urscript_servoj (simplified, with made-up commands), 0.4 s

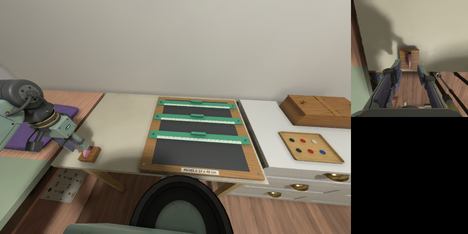R joints -120 100 76 110 -105 -99 7, 426 405 98, 0 0 -100, 2 -100 0, 36. Torso joints 585. Base. Head 5 48. Camera 235 7 513, 67 6 -74, 9 -100 0
servoj([-2.0915, 1.7513, 1.3295, 1.9122, -1.8244, -1.7317, 0.1193])
rq_move(177)
set_torso([0.585])
set_base([0.000, 0.000, 0.0000])
set_head([0.0857, 0.8379])

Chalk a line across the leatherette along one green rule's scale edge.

servoj([-2.0894, 1.7018, 1.3557, 1.9330, -1.7723, -1.7214, 0.1046])
rq_move(203)
